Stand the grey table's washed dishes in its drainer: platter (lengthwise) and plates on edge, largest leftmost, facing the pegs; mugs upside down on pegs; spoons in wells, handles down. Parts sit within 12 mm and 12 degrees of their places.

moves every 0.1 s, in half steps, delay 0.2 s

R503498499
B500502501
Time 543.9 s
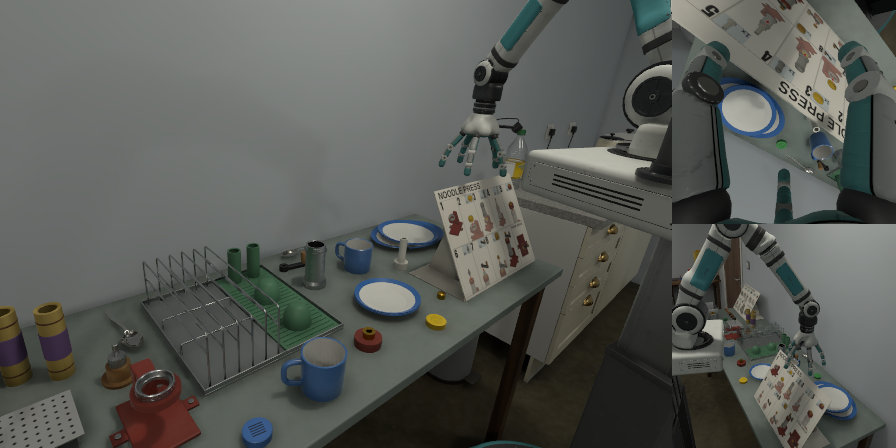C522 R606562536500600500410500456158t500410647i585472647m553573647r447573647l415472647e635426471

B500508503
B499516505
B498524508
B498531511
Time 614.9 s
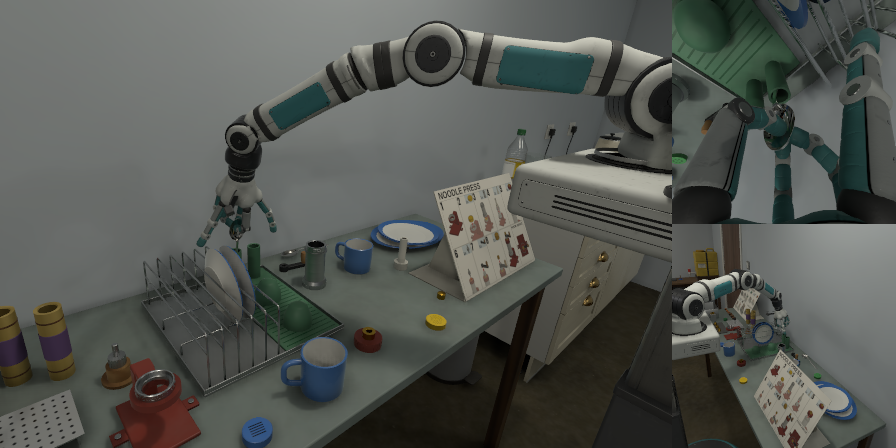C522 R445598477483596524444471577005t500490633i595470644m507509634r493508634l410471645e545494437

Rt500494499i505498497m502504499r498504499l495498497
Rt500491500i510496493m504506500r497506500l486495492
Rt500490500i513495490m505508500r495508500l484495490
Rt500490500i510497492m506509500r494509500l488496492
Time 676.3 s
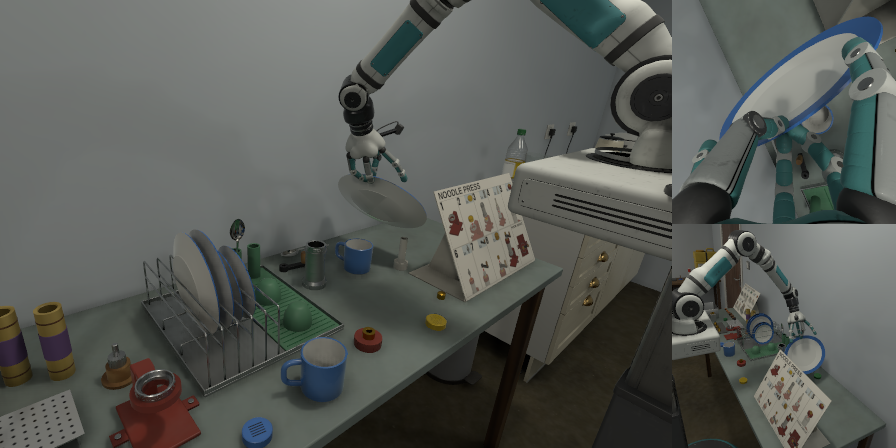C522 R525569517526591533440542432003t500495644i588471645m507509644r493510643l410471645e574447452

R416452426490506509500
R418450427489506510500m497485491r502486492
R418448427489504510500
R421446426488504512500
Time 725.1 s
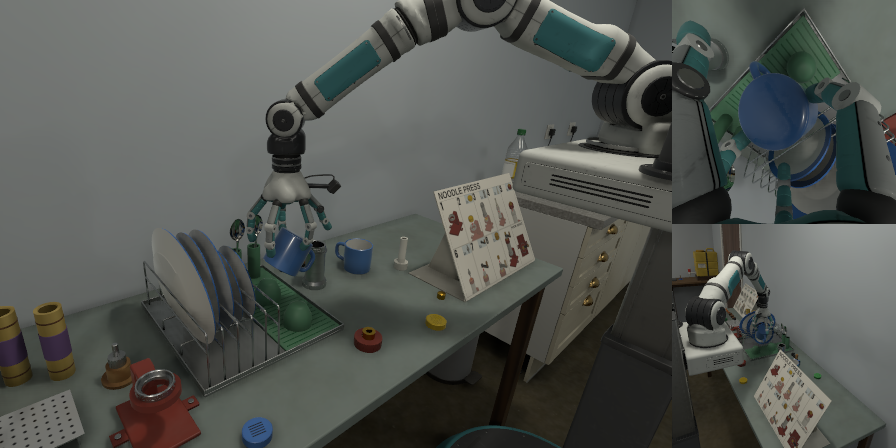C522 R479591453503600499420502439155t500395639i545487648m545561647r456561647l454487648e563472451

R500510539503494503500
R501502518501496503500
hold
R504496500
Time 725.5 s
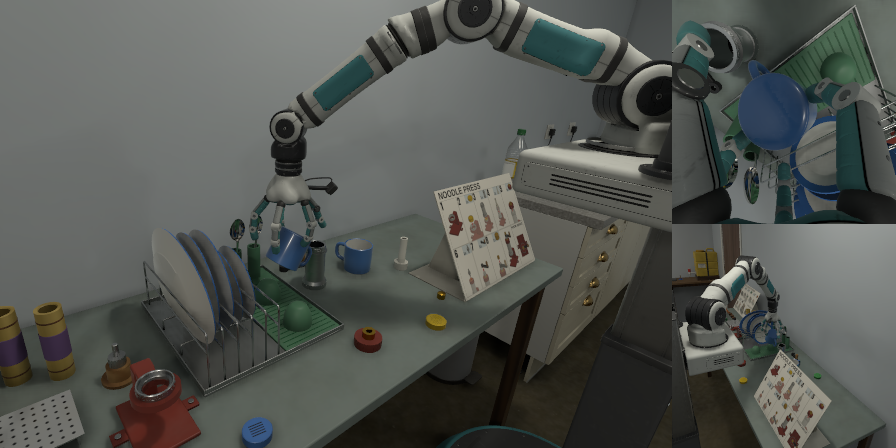C522 R478595465500600500425500434155t500395639i545487648m545561647r456561647l454487648e562474456

hold
R503498499
R497508497
R492522494
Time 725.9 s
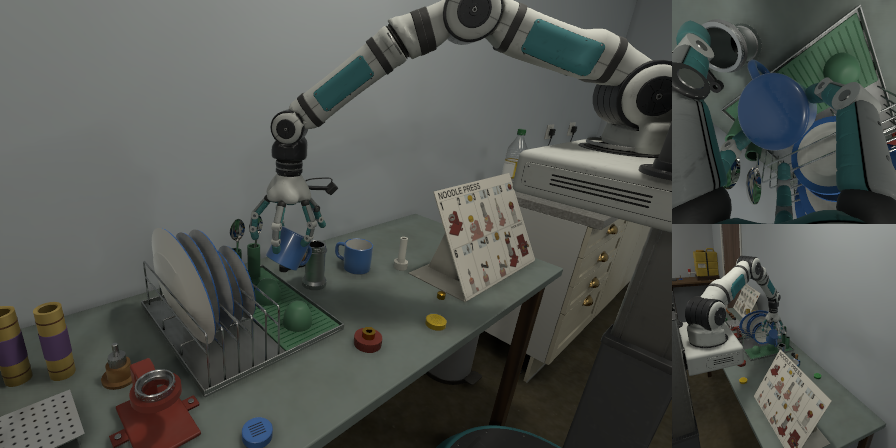C522 R478595466500600500425500434155t500395639i545487648m545561647r456561647l454487648e562474456

R485534489
R478542486499502502500
R475536482498502505500
R474526480497500507500
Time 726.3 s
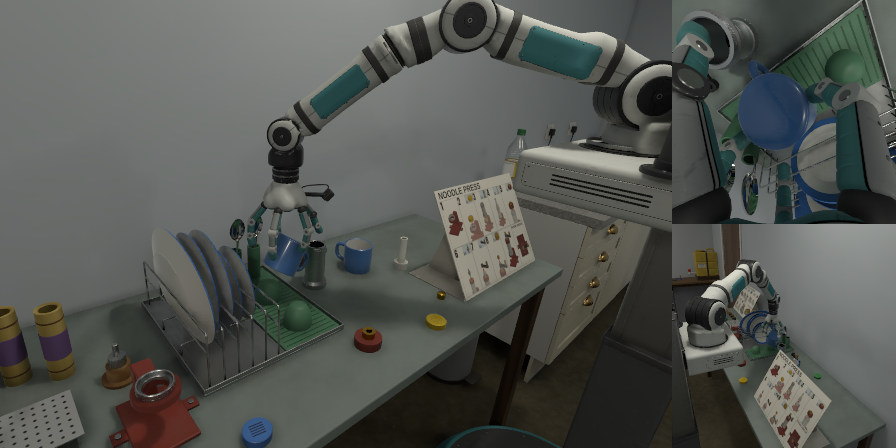C522 R475602464500600500425500434155t500395639i545487648m545561647r456561647l454487648e559483455

R475520482494500508500
R476522485492500509500
R481524489490500513500
R486526492490500513500
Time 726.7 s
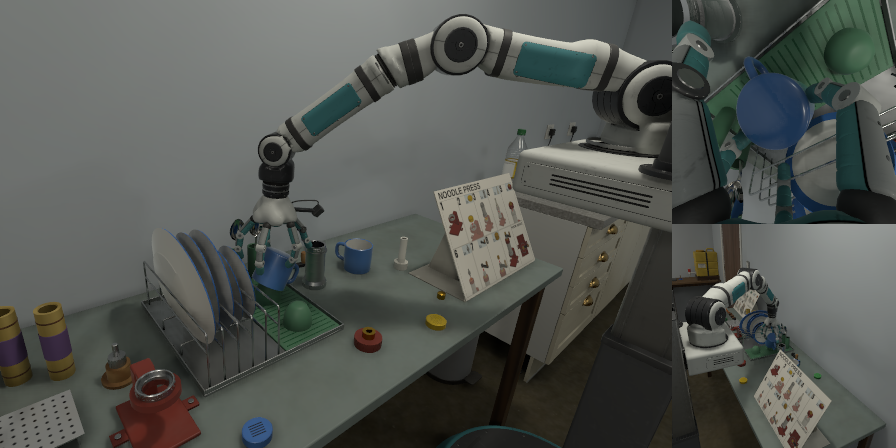C522 R469608460495600496425494435155t500395639i545487648m545561647r456561647l455487648e558491455

R493528495492500509500
R498528499495500507500
R500520500
R502514501499500502500
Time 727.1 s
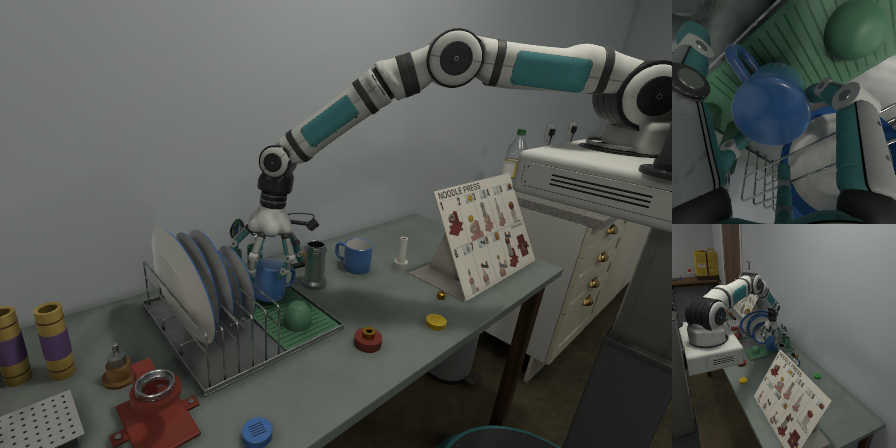C522 R465615458488599490426484435155t500395639i545487648m545561647r456561647l455487648e557496456

hold
hold
hold
Rt500499500i509497501l490497501
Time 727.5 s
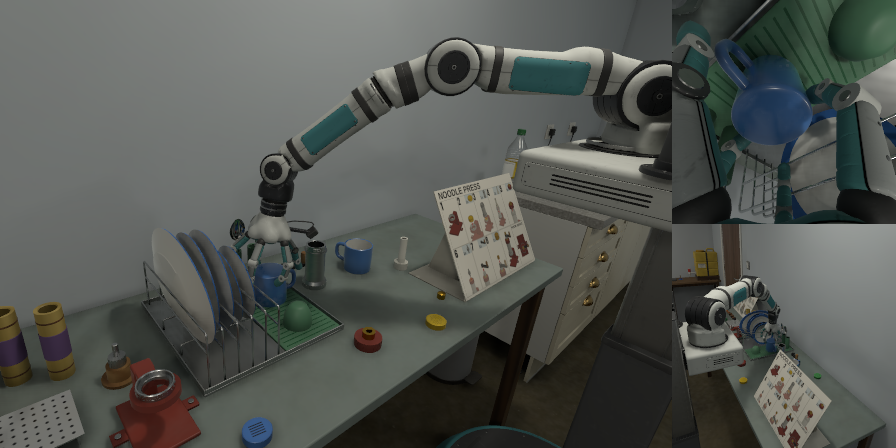C522 R465618458487599489426483435155t500395639i545488648m545561647r456561647l454488648e557498456

Ri511496501l489496501
Rt500498500i511496501l489496501
R504498500i511496500l489495500
R504498500i511495500l489495500
Rt500501500i511495499l490495499
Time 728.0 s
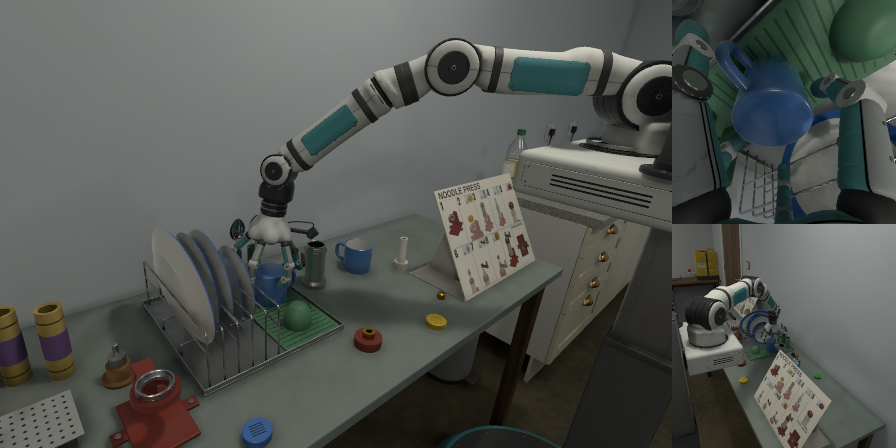C522 R465618459487599489426483435156t500393638i555485649m545561647r456561647l444484649e557498456

Ri509495498l491496498
Rt500501500i507496498l493497498
Rt500502500i506497498l494498498
hold
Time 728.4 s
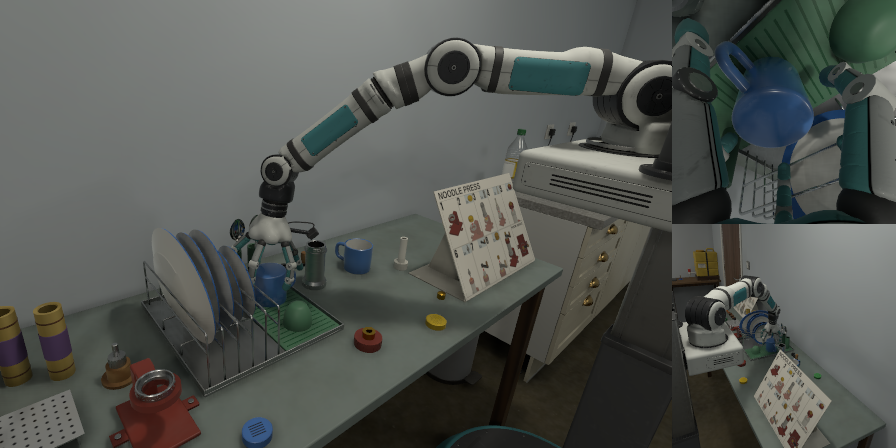C522 R465618459487599489426483435156t500394639i567479648m545561647r456561647l433479648e557498456

Rl498499499
Rt500501501
hold
hold
R503496499
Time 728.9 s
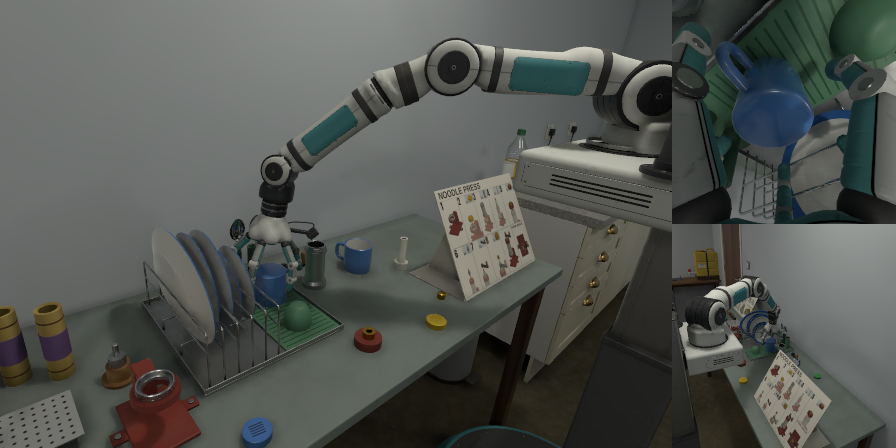C522 R465618459487599489426483435154t500396640i571477647m545561647r456561647l428477646e557498456

hold
R503496499
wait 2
R503488499
R505476498
R506460496
R510444493
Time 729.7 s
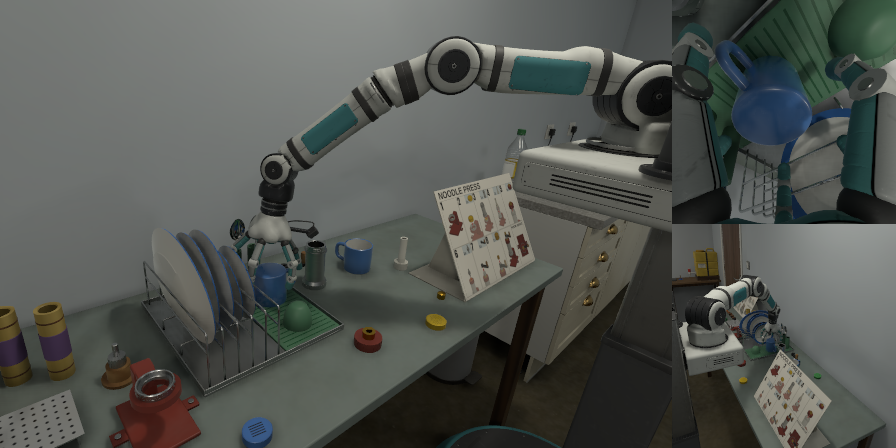C522 R465616458487599489426483435154t500396640i571477647m545561647r456561647l428477646e557496456

R517426490
R525416487
R529412484
R527418483
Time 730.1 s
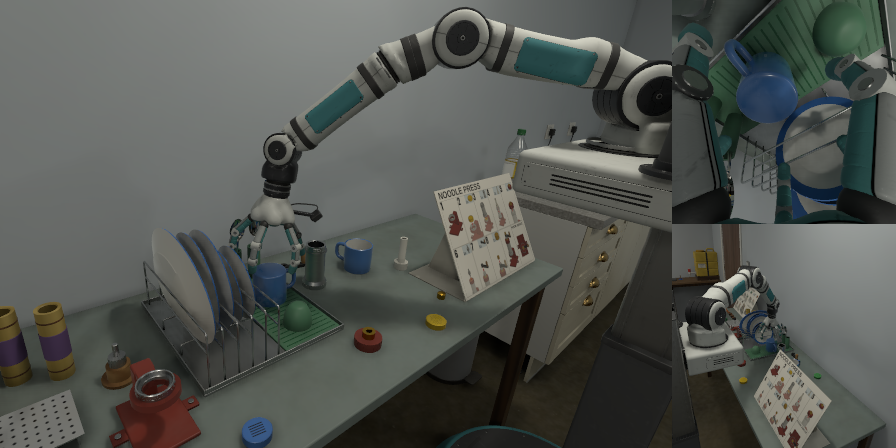C522 R468602456487598489426483435154t500396640i571477647m545561647r456561647l428477646e560481455

R521436487
R516458494
R510478498
hold
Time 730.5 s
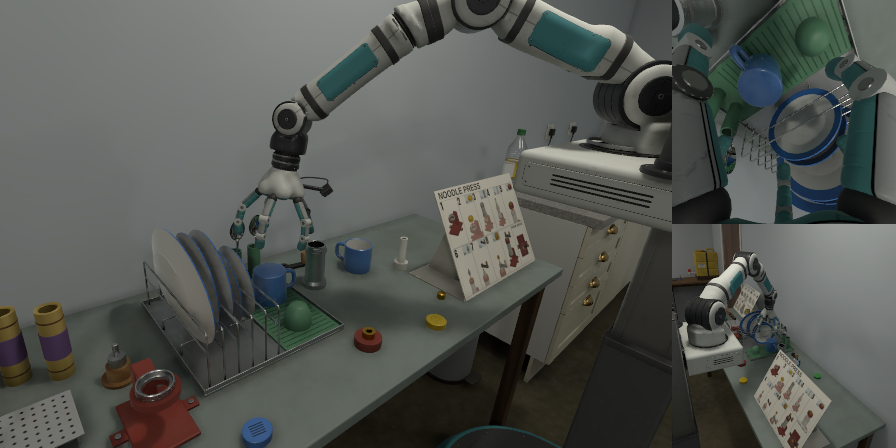C522 R472588454487599489426483435154t500396640i571477647m545561647r456561647l428477646e565468453

hold
hold
R510500511500506500500
R520502524499514497500
R536504542500524496500
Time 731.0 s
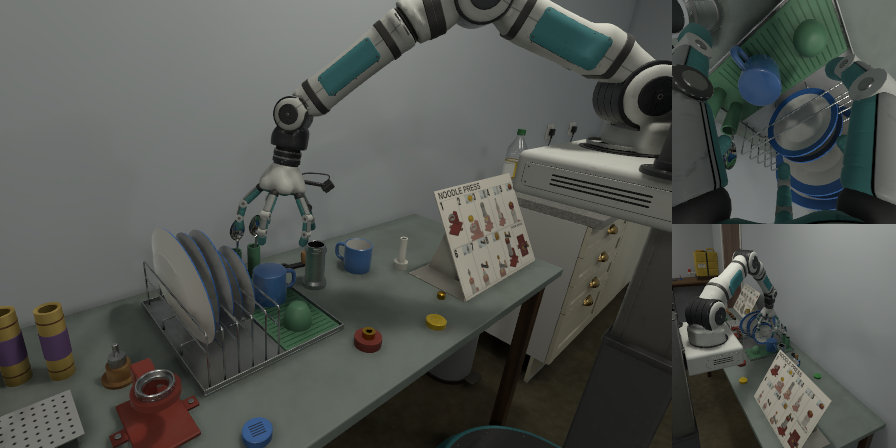C522 R473588454487599489425483436154t500396640i571477647m545561647r456561647l428477646e565467454

R549508558501534494500
R563510576501544492500
R573514587500550491500
R577514593500552491500
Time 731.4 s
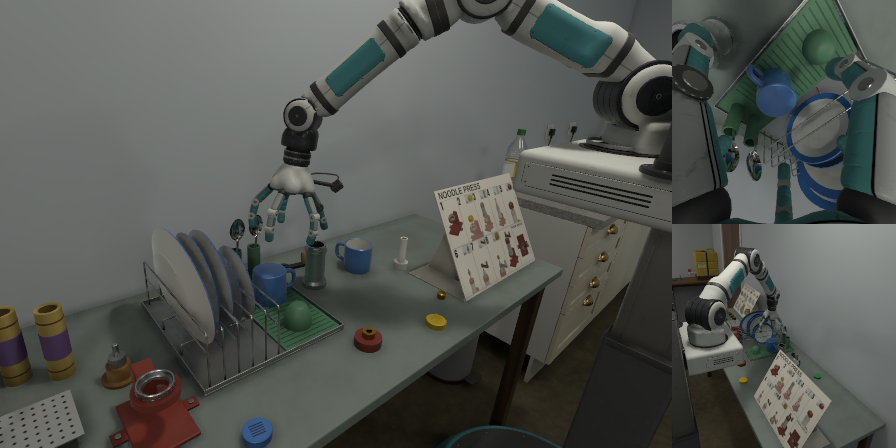C522 R481589464489599492413486453154t500396640i571477647m545561647r456561647l428477646e568463459

R582514592502554490500
R582514592502554490500
R581514590501554492500
R581512590503554493500
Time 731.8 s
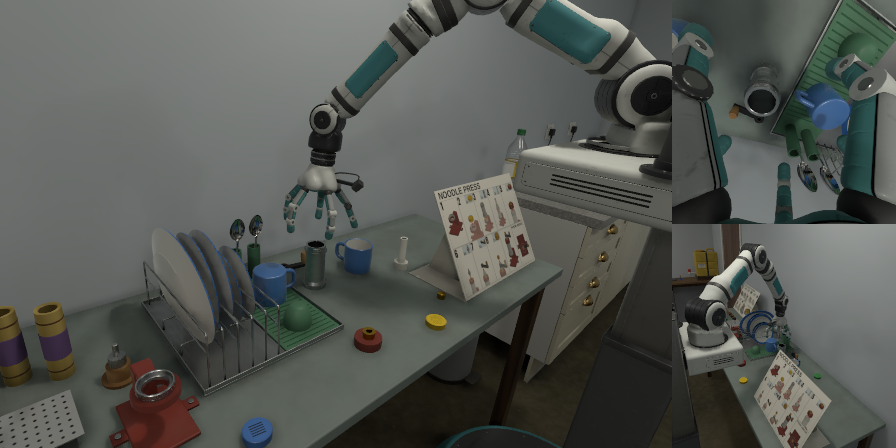C522 R497593484493600495401493491154t500396640i571477647m545561647r456561647l428477646e573458469

R580512587503552493500
R571512577503546493500
R558510562502538495500
R543506543502528496500
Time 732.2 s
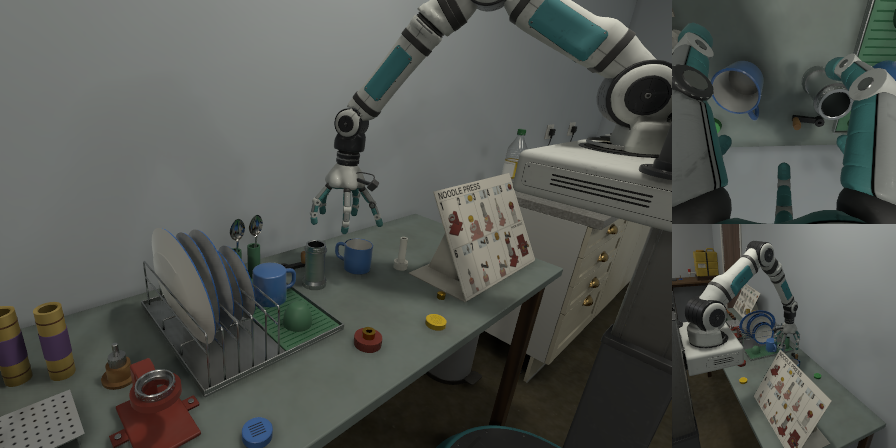C522 R514596504497600499405498530154t500396640i571477647m545561647r456561647l428477646e578456478

R529502528501518498500
R516500514501508498500
hold
hold
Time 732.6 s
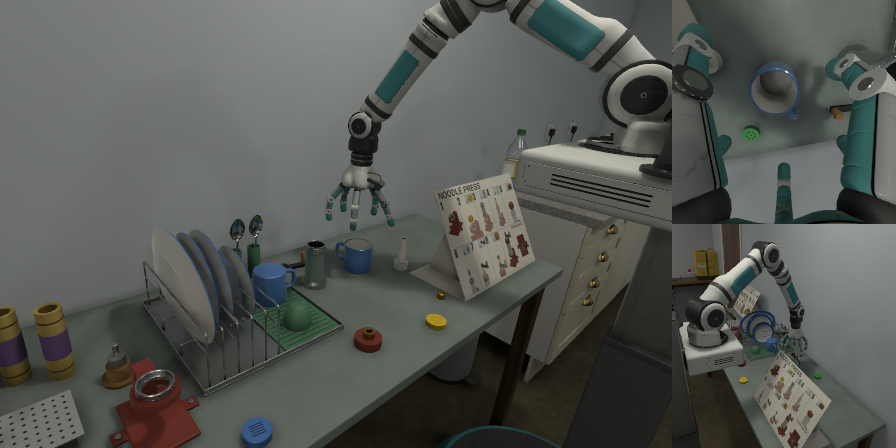C522 R522598512499600499412500547154t500396640i571477647m545561647r456561647l428477646e580456482

hold
R503520503500504500500
R502544505500506500500
R502570505502506501500
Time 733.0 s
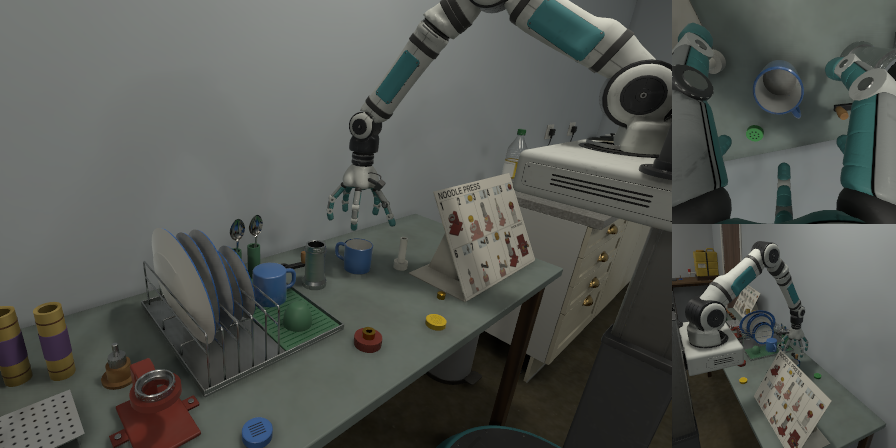C522 R522598513500600500412500548154t500396640i571477647m545561647r456561647l428477646e579458482

R500582504502506501500
R502582501
R503572499
R503566499
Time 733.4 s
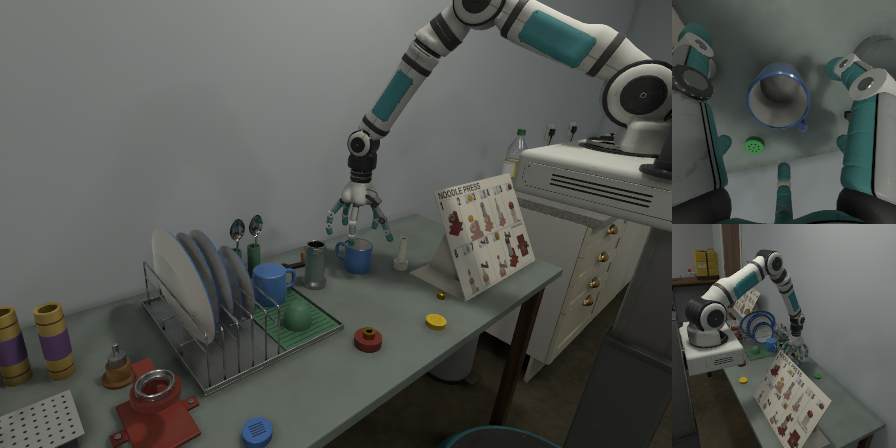C522 R522614514500600500414500552154t500396640i571477647m545561647r456561647l428477646e574470486

R502562501
R502552501
R504538500
R504524500
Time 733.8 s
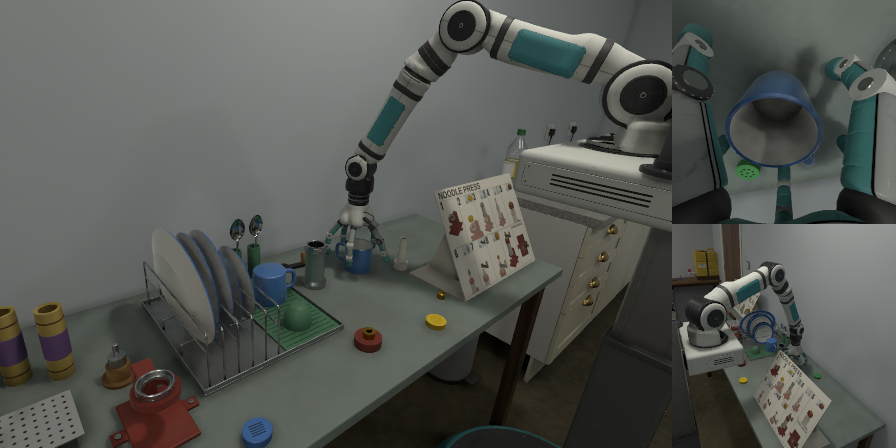C522 R522629514500600500414500552154t500396640i571477647m545561647r456561647l428477646e570481487

R503514499
R502506501
hold
R503498499
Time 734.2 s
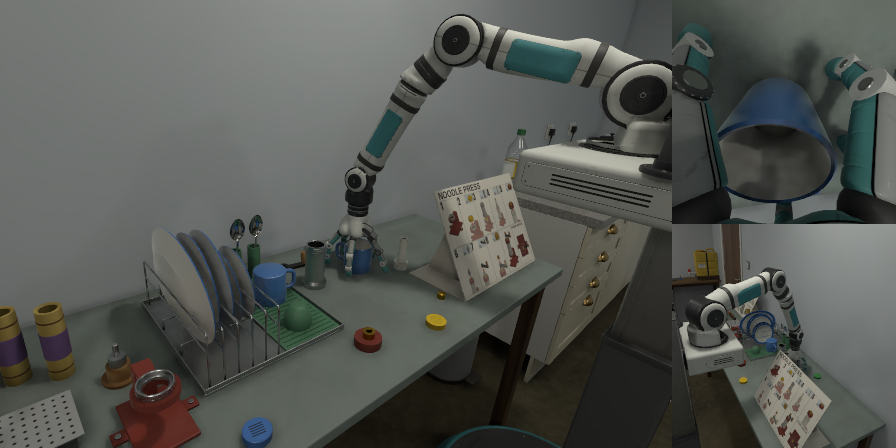C522 R522634514500600500414500552154t500396640i571477647m545561647r456561647l428477646e569485488

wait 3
Ri489504502l511503502
hold
Ri489504501l511503501
Ri489503501l511504501
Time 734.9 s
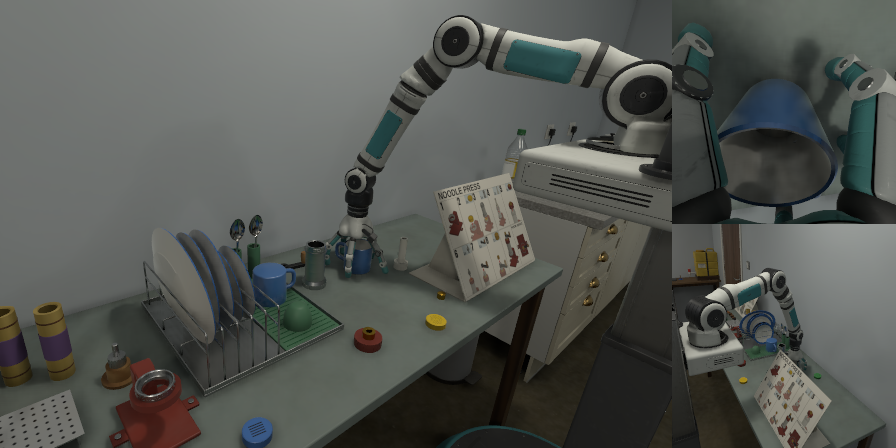C522 R522634514500600500414500552154t500396640i567478648m545561647r456561647l432478647e569485488

Ri489503500l511504500
Ri489503500l511504500
Rt500499499i489504499l511504499
Ri489504499l510503499
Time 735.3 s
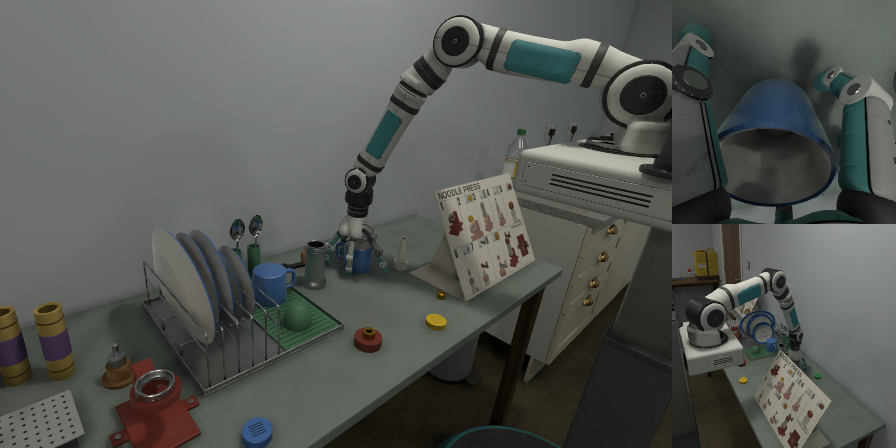C522 R522634514500600500414500552154t500397640i554482649m545561647r456561647l446482648e569485488

Rt500498499i490503499l509503499
Ri491503499l509503499
Ri490503498l510502499
Rt500499500
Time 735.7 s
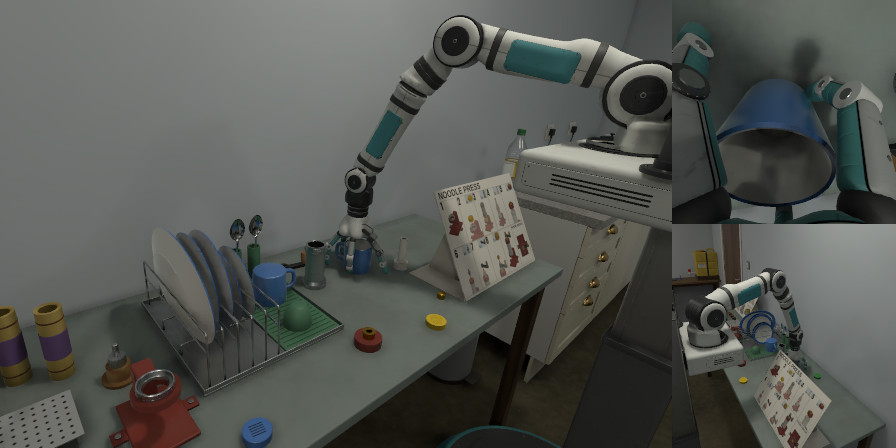C522 R522634514500600500414500552155t500395639i545486648m545561647r456561647l454486648e569485488

Ri490501498
R502496501497500497500
R501492503495500491500
R501488503491500485500
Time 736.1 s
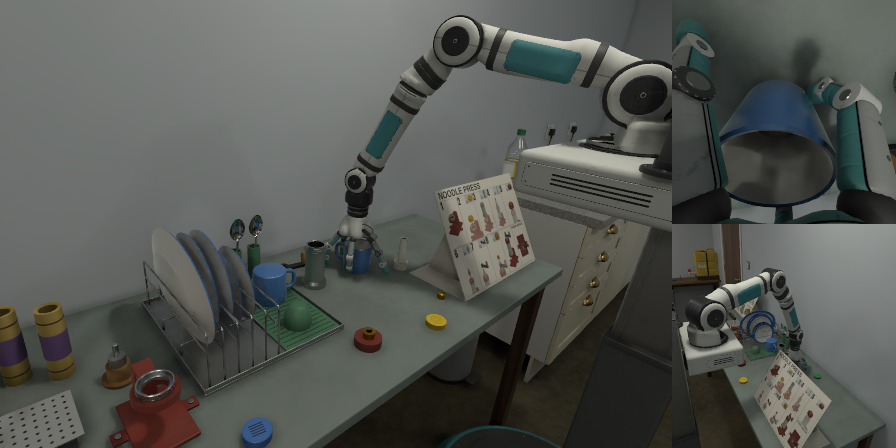C522 R522634514501600500414501552156t500393639i545487648m545561647r456561647l454486648e569485488

R499482502487500479500
R499474502485500478500
R500468500486500481500
R502466501492500488500
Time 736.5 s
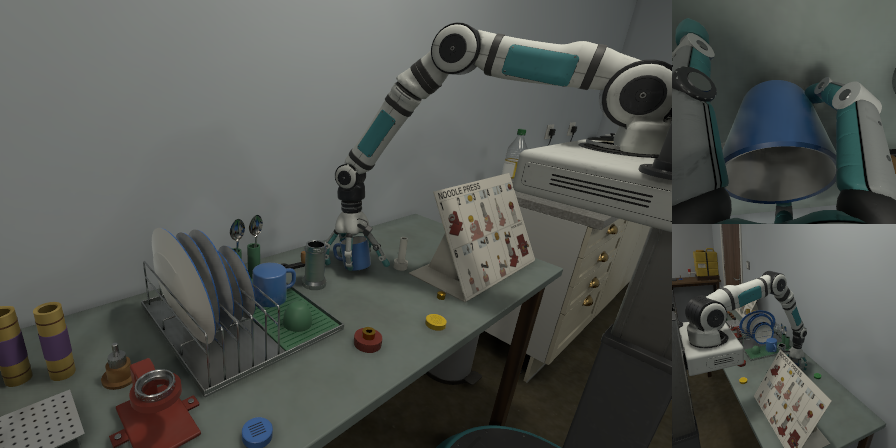C522 R522631514515599491416517551156t500394639i545487648m545561647r456561647l454486648e569489489

R502466501
R503464499501500503500
R503464499504500506500
R504464500507500510500
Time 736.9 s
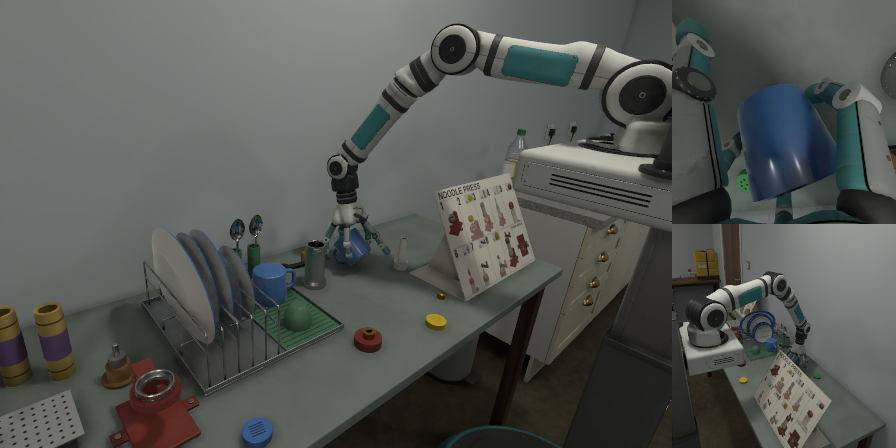C522 R522624514519597488417522550156t500394639i545487648m545561647r456561647l454486648e569486489

R504464500508500512500
R505462498508500512500
R503458497506500511500
R503454497506498511500
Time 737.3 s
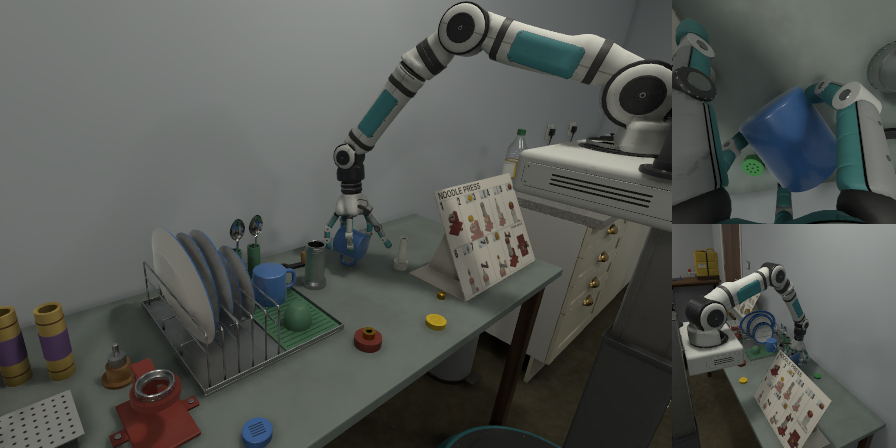C522 R522617514511599494415513551156t500394639i545487648m545561647r456561647l454486648e572476487

R502450495506498511500
R498442484504492511500
R492434468503484508500
R483430449501472503500
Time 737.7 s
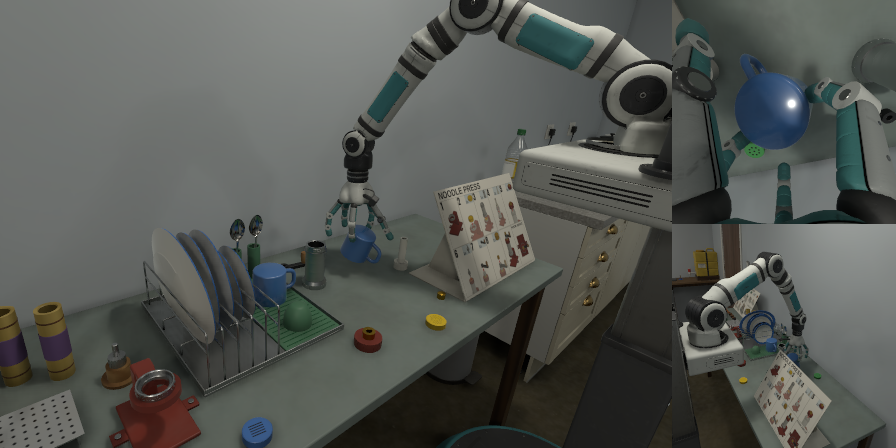C522 R522607512503600498413504549156t500394639i544487648m545561647r456561647l454486648e576464484

R476430431500462500500
R469434417498454499500
R466442409496450498500
R464456402498446499500
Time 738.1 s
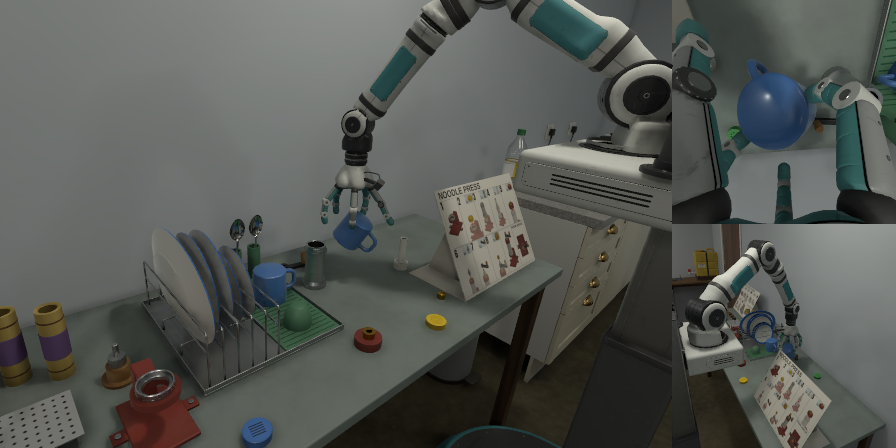C522 R516593498502600499403502524156t500394639i544487648m545561647r456561647l454486648e578453473

R462470398498444499500
R462488396498444499500
R462504396497446501500
R464516393498446504500
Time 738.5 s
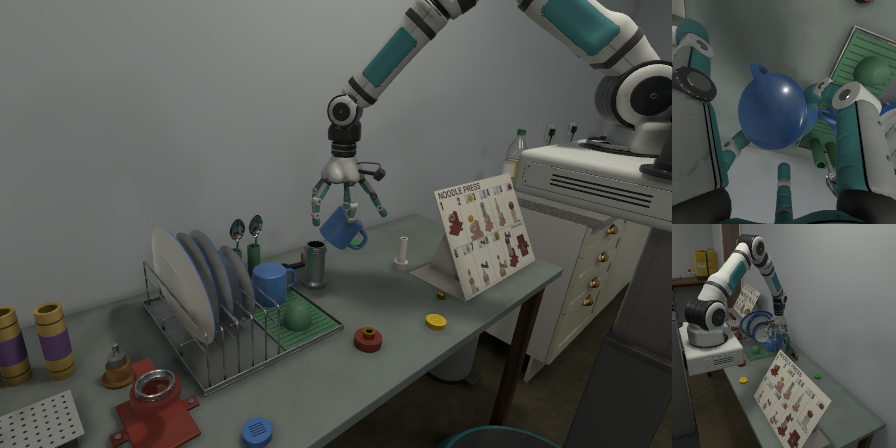C522 R507586476503600499402503483156t500394639i544487648m545561647r456561647l454486648e576451462

R466524393498448504500
R472526405500452504500
R478524421500460504500
R486516442499472502500
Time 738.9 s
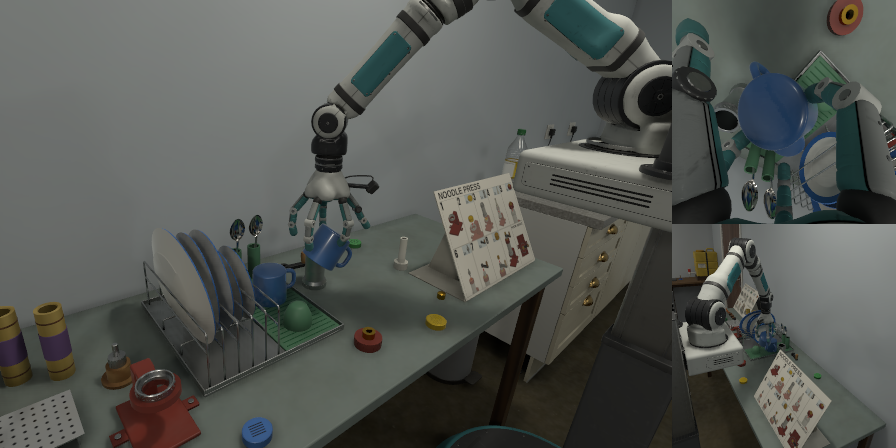C522 R499592454502600500415501447156t500394639i544487648m545561647r456561647l454486648e571456450

R492510464499482502500
R498502484499490502500
hold
hold
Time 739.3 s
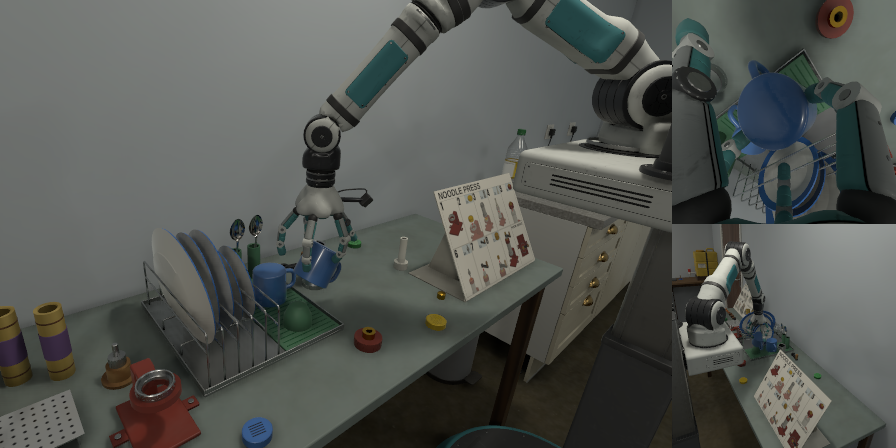C522 R497595445500600500425500434156t500394639i544487648m545561647r456561647l454486648e569459446

hold
R498508495
R493524490
R487538485501502503500
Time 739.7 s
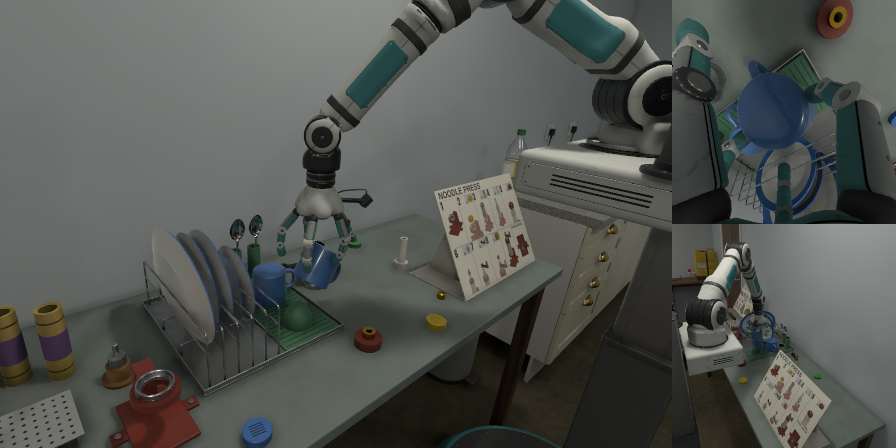C522 R496596445500600500425500434156t500394639i544487648m545561647r456561647l454486648e568460446

R481544483
R477536477498500504500
R475526476495500507500
R477520477492500509500
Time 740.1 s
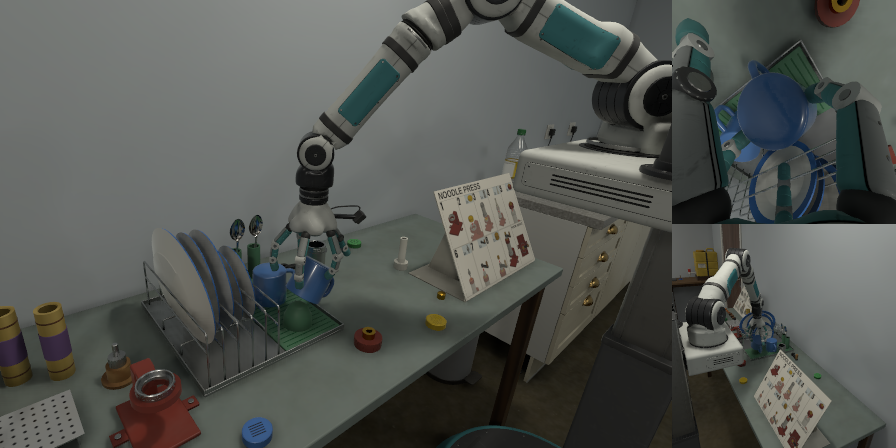C522 R492605441499600499425499434156t500394639i544487648m545561647r456561647l454486648e564469444

R482522481492500509500
R483524484491500511500
R488530488491500511500
R494530493493500510500
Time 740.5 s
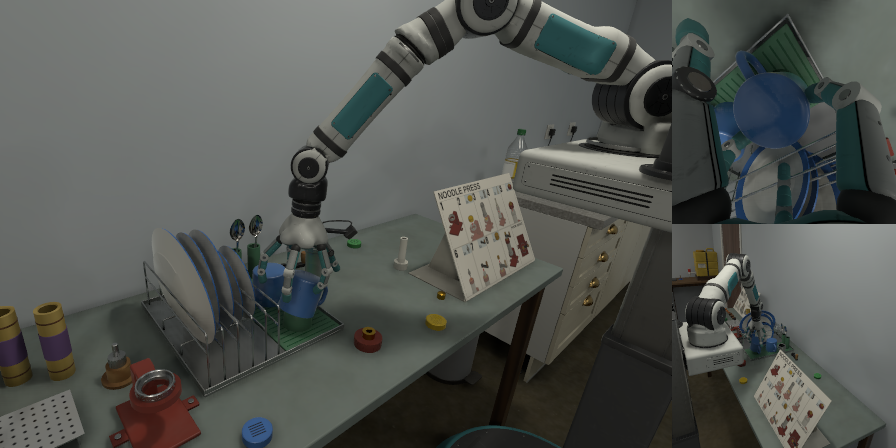C522 R487611436492599493425490435156t500394639i544486648m545561647r456561647l454486648e562474443

R499528497494500508500
R503520499
R504514500
R504508500
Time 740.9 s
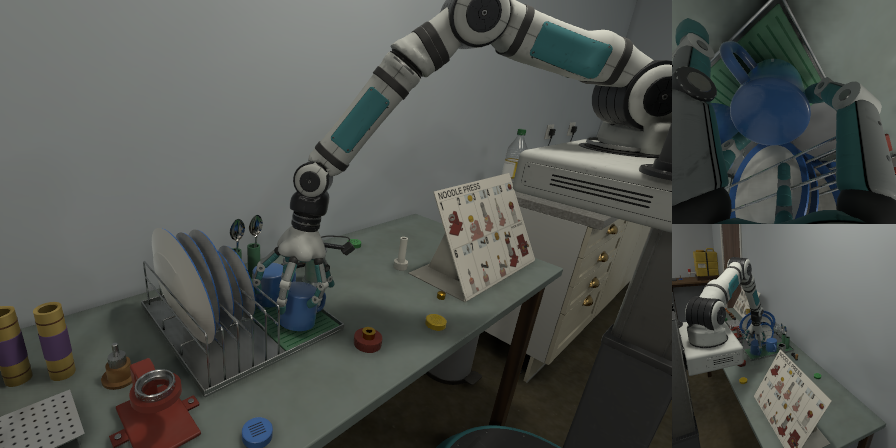C522 R485617435487599489426483435156t500394639i544487648m545561647r456561647l454487648e561478444

hold
hold
Ri511496501l489496501
hold
Ri511496501l489496501
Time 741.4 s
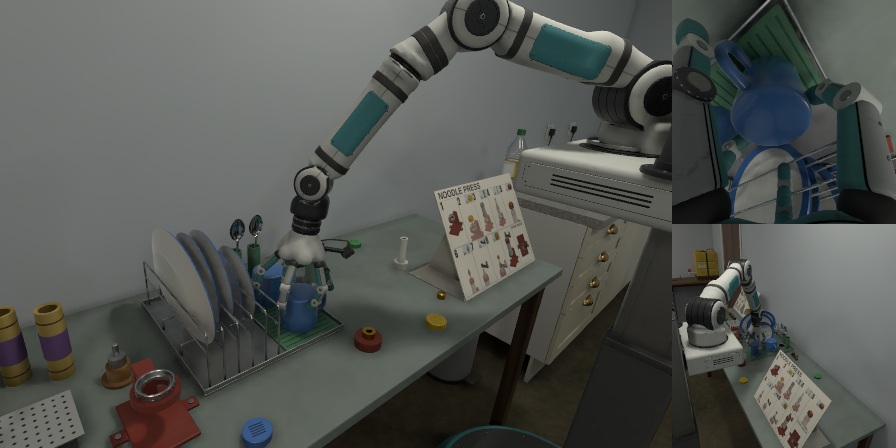C522 R485618435487599489426483435156t500394639i545488648m545561647r456561647l453487648e560478444

Ri511496500l489496500
Ri511495500l489495500
R503498499i511495499l490495499
Ri510495499l492496498
